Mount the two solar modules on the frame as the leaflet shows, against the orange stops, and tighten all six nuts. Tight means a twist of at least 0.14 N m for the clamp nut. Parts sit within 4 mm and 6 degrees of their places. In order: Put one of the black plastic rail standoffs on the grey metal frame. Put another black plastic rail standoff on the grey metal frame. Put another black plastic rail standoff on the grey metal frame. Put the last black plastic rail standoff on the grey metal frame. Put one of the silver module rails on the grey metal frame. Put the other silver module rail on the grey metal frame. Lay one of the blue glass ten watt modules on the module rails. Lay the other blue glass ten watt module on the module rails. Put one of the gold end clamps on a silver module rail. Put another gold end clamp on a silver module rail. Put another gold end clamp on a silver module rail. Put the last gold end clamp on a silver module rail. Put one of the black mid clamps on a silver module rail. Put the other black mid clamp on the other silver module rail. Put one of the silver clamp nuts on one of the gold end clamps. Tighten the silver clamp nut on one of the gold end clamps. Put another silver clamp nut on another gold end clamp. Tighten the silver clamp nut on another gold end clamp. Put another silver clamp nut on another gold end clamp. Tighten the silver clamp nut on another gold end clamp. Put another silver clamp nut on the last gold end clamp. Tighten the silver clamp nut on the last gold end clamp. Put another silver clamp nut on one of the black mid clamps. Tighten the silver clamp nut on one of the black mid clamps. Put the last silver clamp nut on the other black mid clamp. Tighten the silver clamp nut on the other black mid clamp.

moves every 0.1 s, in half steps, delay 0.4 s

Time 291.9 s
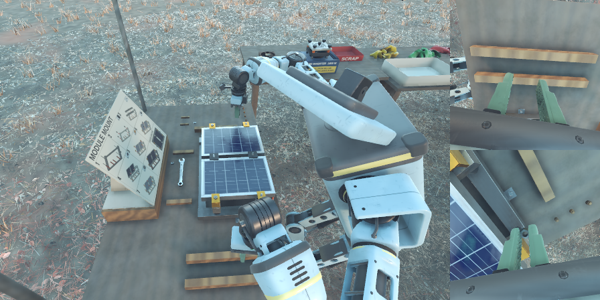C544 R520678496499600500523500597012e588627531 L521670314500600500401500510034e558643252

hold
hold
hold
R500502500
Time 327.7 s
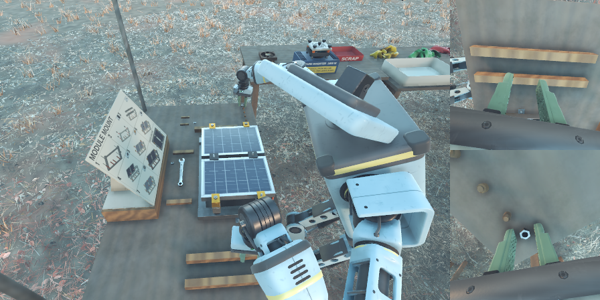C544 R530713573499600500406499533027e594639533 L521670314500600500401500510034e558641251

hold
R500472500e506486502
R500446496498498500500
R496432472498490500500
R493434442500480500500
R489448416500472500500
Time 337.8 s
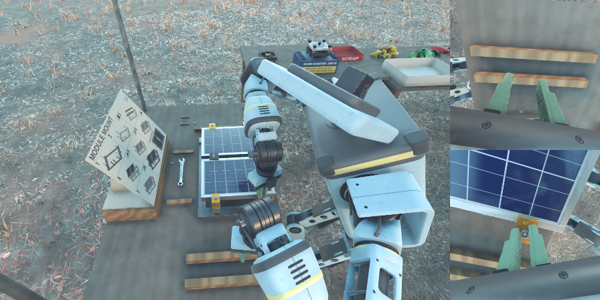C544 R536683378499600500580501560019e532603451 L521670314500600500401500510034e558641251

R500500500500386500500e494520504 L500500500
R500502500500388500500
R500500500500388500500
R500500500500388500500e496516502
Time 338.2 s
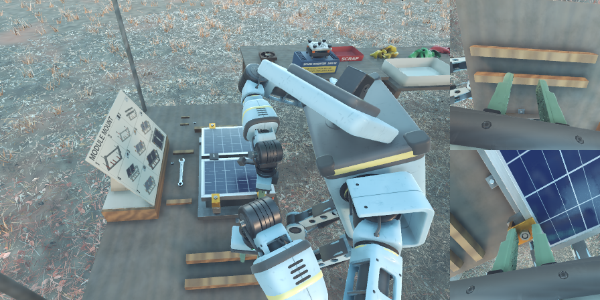C544 R536684378499600500511500599021e530609452 L521670314500600500401500510034e558640251

R500500500500388500500
R500500500500386500500
R500500500500386500500e496516504
R500500500500388500500
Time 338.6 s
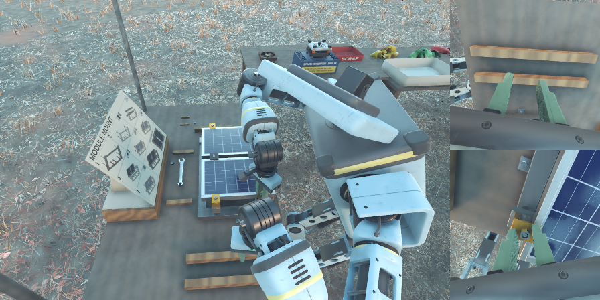C544 R536684378499600500433500574021e528614453 L521670314500600500401500510034e558641251

R500500500500388500500
R502500500500388500500e498514498
R500500500500388500500
R500500498500386500500e498510500
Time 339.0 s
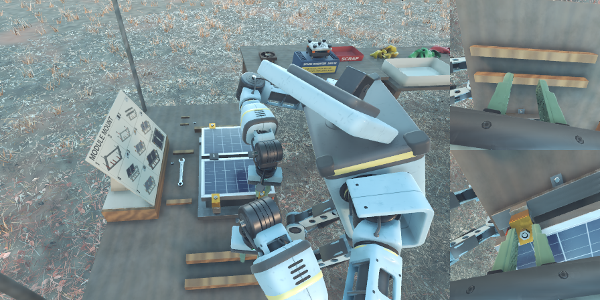C544 R536684378500600500400500500021e527618454 L521670314500600500401500510034e558641251

R500500500500386500500
R500498500500386500500
R500500500500388500500e498510504
R500500500498388500500
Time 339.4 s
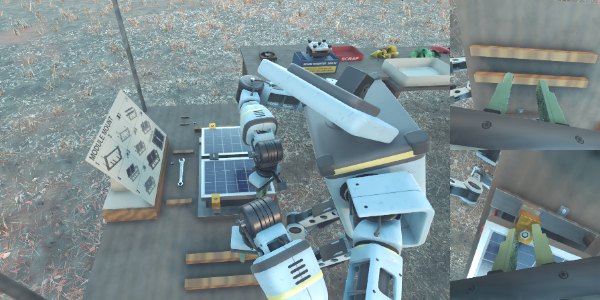C544 R536683378499600500432500427021e527621454 L521670314500600500401500510034e558640251

R502500500500386500500e498508504
R500500500500386500500
R500500498500388500500e500506498
R500500500500402500486
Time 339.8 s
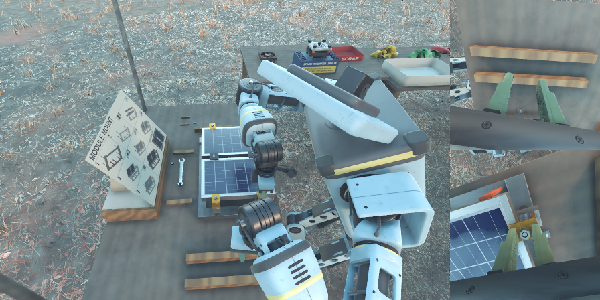C544 R536683378499600500509500400021e526624454 L521670314500600500401500510034e558641251

R500500500500478500500
R500502500500562498500
R500500500500606500500e500492502
R500500500500614500500
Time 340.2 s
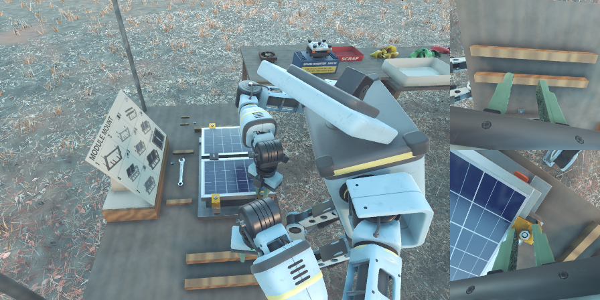C544 R536683378499600500580500440021e526626454 L521670314500600500401500510034e558641251

R500500500500612500500e502484500
R500500500500612500500
R500500500502614500500
R500500500502614500500e502484498
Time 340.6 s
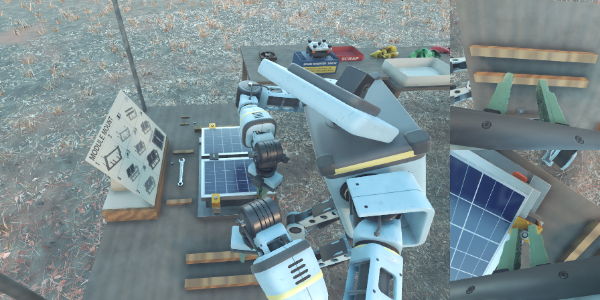C544 R536683378500600500563500423012e526626455 L521670314500600500401500510034e558641251

R500500500500614500500
R500500500500614500500
R500500500502612500500e502486498
R500500500502612500500
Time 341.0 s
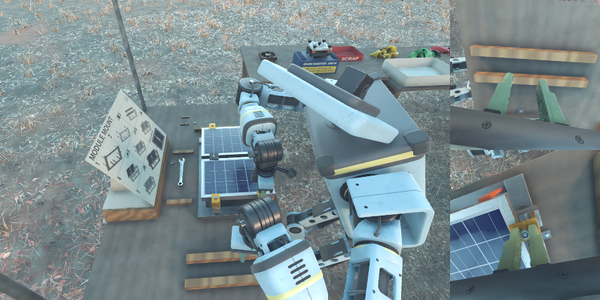C544 R536683378500600500485500401012e526623455 L521670314500600500401500510034e558641251

R500500500500612500500
R500500500500612500500e504482498
R500500500502614500500
R500500500502614500500
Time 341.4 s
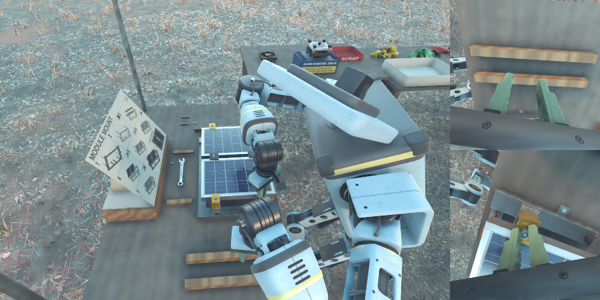C544 R536684378500600500417500445012e527620454 L521670314500600500401500510034e558641251

R500500500500614500500e504482500
R500500500500612500500
R500500500500614500500e506476498
R500500500500614500500
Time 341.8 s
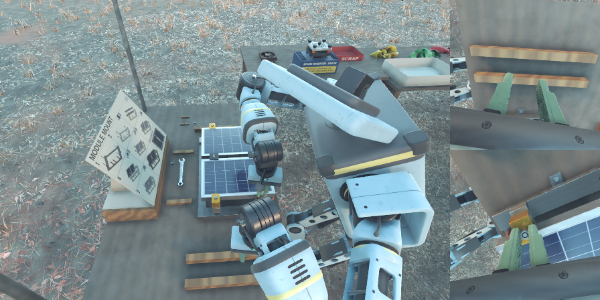C544 R536684378499600500403499524012e528617454 L521670314500600500401500510034e558641251

R500500500500612500500
R500500500500612500500e508476494
R500500500500614500500
R500500500500612500500e510472493
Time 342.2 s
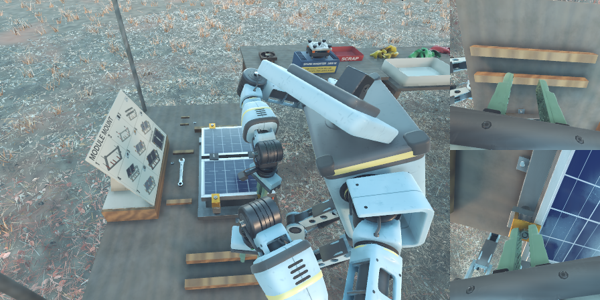C544 R536684378499600500453500588012e529613453 L521670314500600500401500510034e558641251

R500500500500612500500
R500500500500606500500
R500500500500568500500
hold
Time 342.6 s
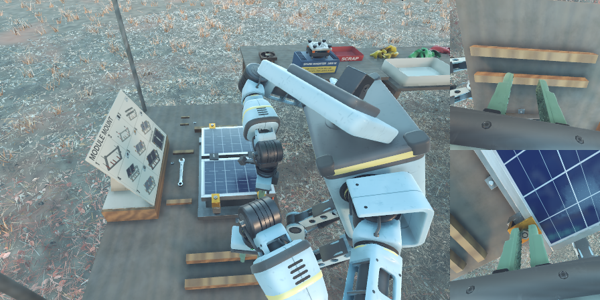C544 R536684378499600500534501594012e530608452 L521670314500600500401500510034e558641251

hold
hold
R500500500500454500510e496508504
R500500500500408500509
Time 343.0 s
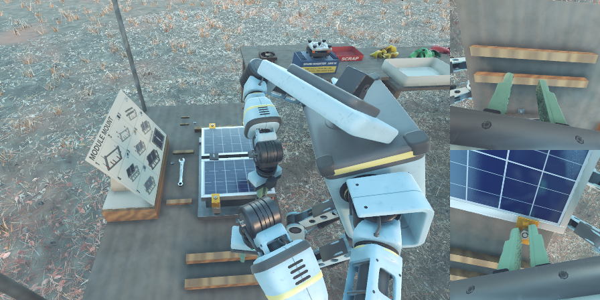C544 R536684378499600500587501550012e532603451 L521670314500600500401500510034e558641251

R498500500500388500500e490526507
R500500500500388498500
R500500500500388500500e492524506
R500500500500386500500
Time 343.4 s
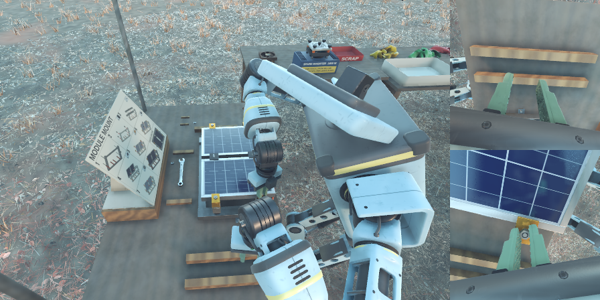C544 R536684378499600500581501559020e531604451 L521670314500600500401500510034e558641251

R500500500500388500500e494518506
R498500500500388500500
R500500500500388500500
R500500500500388500500e496516502
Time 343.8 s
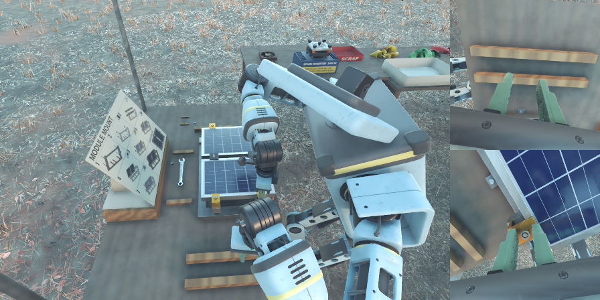C544 R536684378500600500511501599021e529610453 L521670314500600500401500510034e558641251

R500500500500388500500
R500500500500386500500
R500500500500388500500e496518502
R500500500500386500500
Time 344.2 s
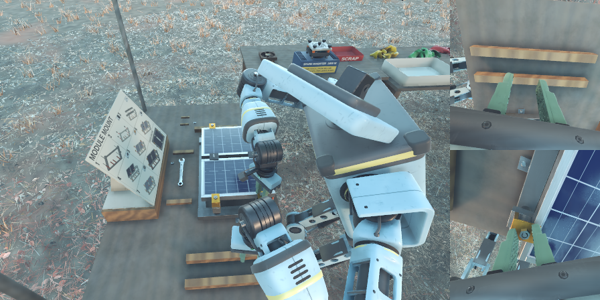C544 R536684378500600500434500575021e528615453 L521670314500600500401500510034e558640251

R500500500500386500500e498510500
R500500500500388500500
R500500500498388500500
R500500500500388500500e498512500
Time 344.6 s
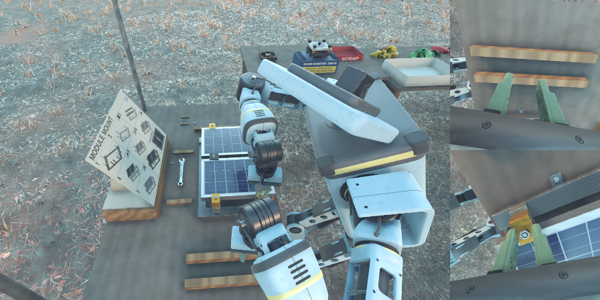C544 R536684378500600500400500502021e527618454 L521670314500600500401500510034e558640251

R500500500500386500500
R500500500500386500500
R500500500500388500500e498512504
R500500500500386500500
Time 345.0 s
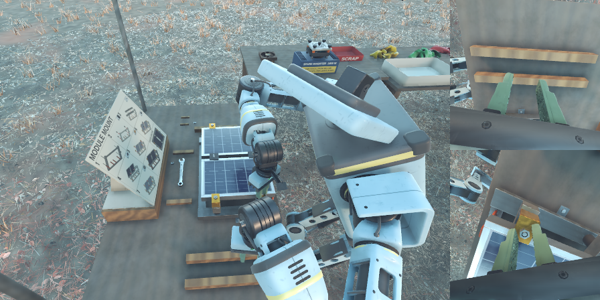C544 R536683378499600500432499427021e527621455 L521670314500600500401500510034e558641251

R500500500500388500500e500504498
R500500500500388500500
R500500500498388500500
R500500500498402498486
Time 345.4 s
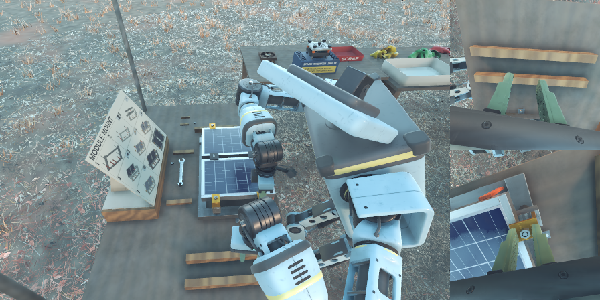C544 R536683378499600500509500400021e526624455 L521670314500600500401500510034e558641251

R500500500500480500500e500498500
R498500500502562500500
R498500500502604500500
R498500500500614500500e502486498
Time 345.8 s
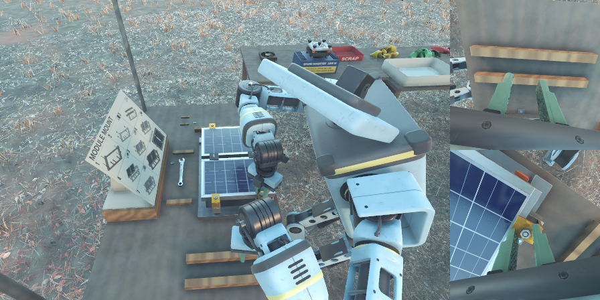C544 R536683378499600500580500440021e526626455 L521670314500600500401500510034e558640251

R498500500500616502500
R498500500502616500500
R498500500502616500500e502486498
R498500500500614500500
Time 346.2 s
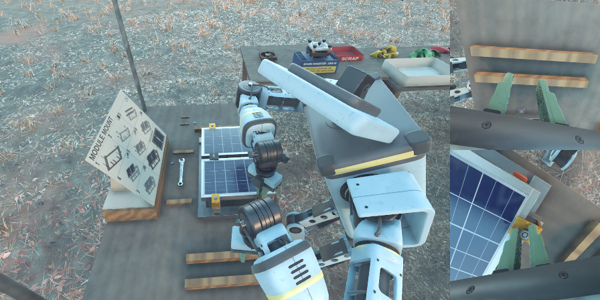C544 R536683378500600500564500423012e526626455 L521670314500600500401500510034e558640251

R498500500500614502500
R498500500502614500500e502482498
R498500502502612500500
R498500502502612500500
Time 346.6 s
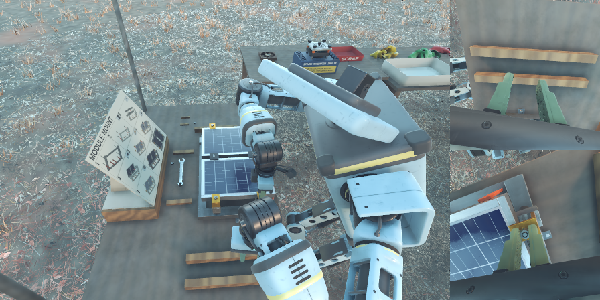C544 R536684378500600500485500401012e526623454 L521670314500600500401500510034e559640251

R498500502502612500500
R498500502502614500500e504480498
R498500502502614502500
R498500502502612500500
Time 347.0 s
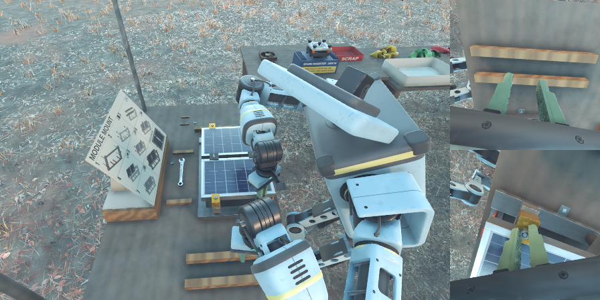C544 R536684378500600500416500445012e527620454 L521670314500600500401500510034e558641251

R498500502500612500500e504482500
R498500502500612500500
R498500502502614500500e506478494
R498500502502614500500
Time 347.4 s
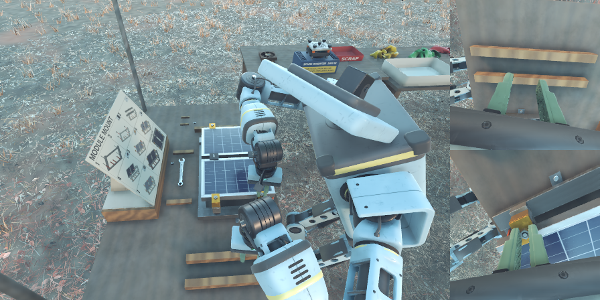C544 R536684378500600500403500526012e527617454 L521670314500600500401500510034e558640251

R498500502502614500500e508474492
R498500502500612500500
R498500502500612500500
R496500502502614500500e510472491
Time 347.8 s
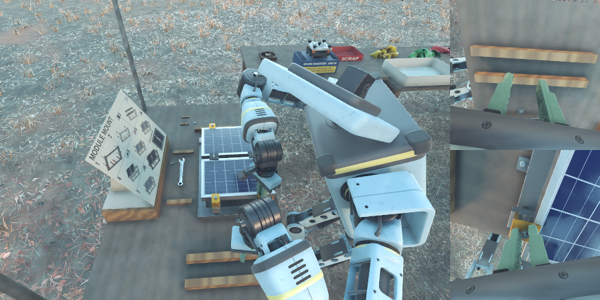C544 R536684378500600499454500589012e528613453 L521670314500600500401500510034e558640251

R496500502502614500500
R496500502500606502500
R496500502500566502500
R496500502502526500500
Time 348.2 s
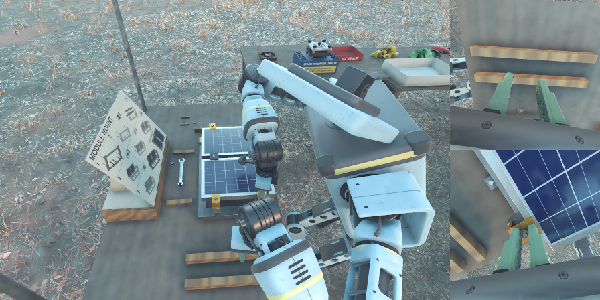C544 R536684378500600499535501594012e530609453 L521670314500600500401500510034e558640251

hold
hold
R500500500500500500500
hold
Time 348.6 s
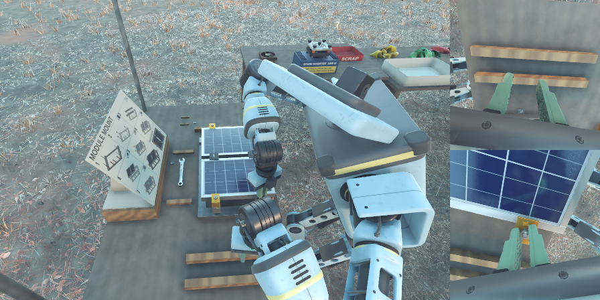C544 R536684378500600499587501550012e531604451 L521670314500600500401500510034e558641251

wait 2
R498500502500452500510
R498500502500406500509
R498500500500388500500e492522504
R500500500500386500500
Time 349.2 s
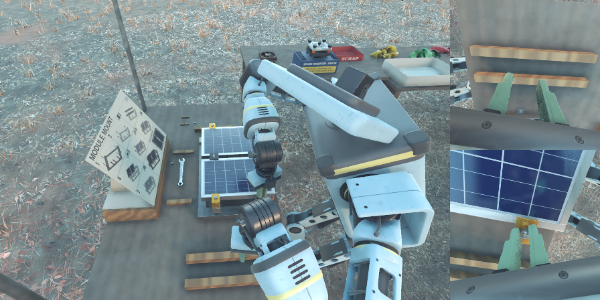C544 R536684378500600500588500547012e531604451 L521670314500600500401500510034e558641251

R500500498498386500500
R500500500498388500500e492526508
R500500500500386500500
R502500500500388500500e496516500
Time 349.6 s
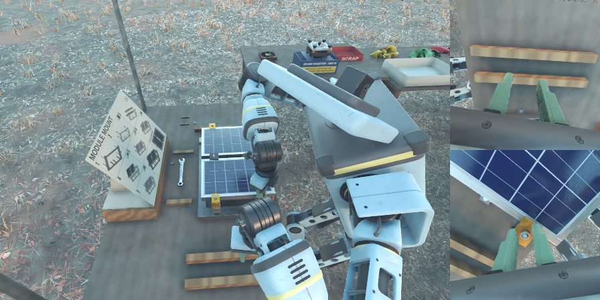C544 R536684378500600500551500586021e530608452 L521670314500600500401500510034e558641251

R500500500500388500500
R500500500500386500500
R500500500500386500500e496518500
R500500500500388500500
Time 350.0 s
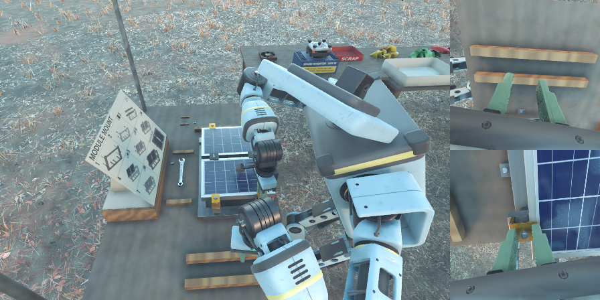C544 R536684378500600500470500596021e528613453 L521670314500600500401500510034e558640251

R500500500500388500500e498512502
R500500500500388500500
R500500500498386500500
R500500500498388500500e498510504
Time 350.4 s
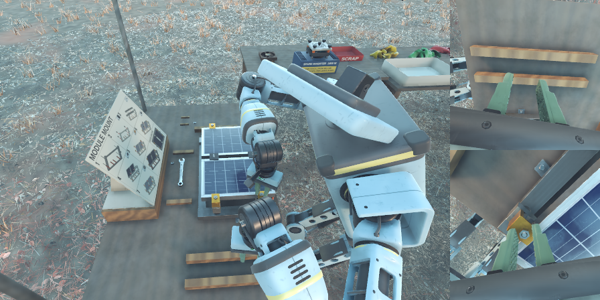C544 R536684378500600500409500542021e527617454 L521670314500600500401500510034e558640251

R500500500500388500500
R502500500500386500500
R502500498500386500500
R500500500500388500500e498510502
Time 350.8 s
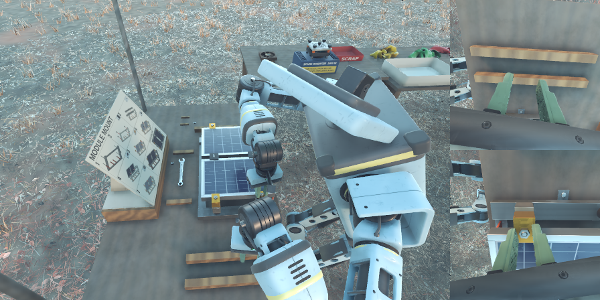C544 R536684378500600500408500461021e527621455 L521670314500600500401500510034e558640251

R500500500500388500500
R500500500500388500500e500504498
R500500500498386500500
R500500500498388500500
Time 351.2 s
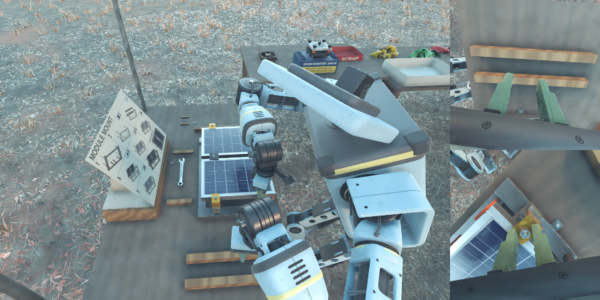C544 R536683378500600500467500406021e526624455 L521670314500600500401500510034e558640251

R500500500500386500500
R500498498500402500486e500502496
R500500500500480500500
R500500500500564500500
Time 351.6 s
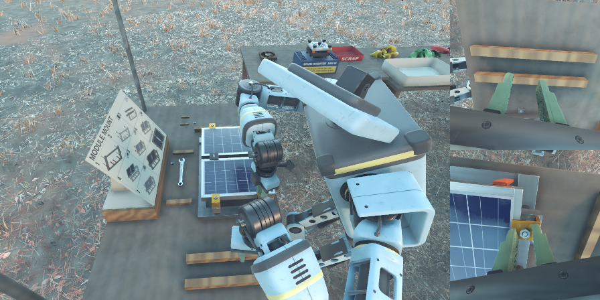C544 R536683378500600500548500412021e526625455 L521670314500600500401500510034e559640251

R500502502500604500500
R500502500500612500500e500490502
R500502500502614500500
R500502500502614500500
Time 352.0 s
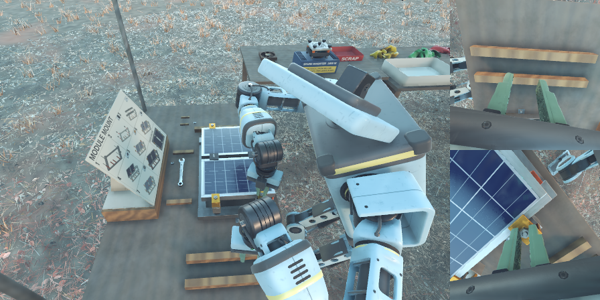C544 R536683378500600500587500451012e526627455 L521670314500600500401500510034e559640251

R500502500500612500500e502486502
R500502500500614500500
R500502500502612500500
R500502500502614500500e502484498
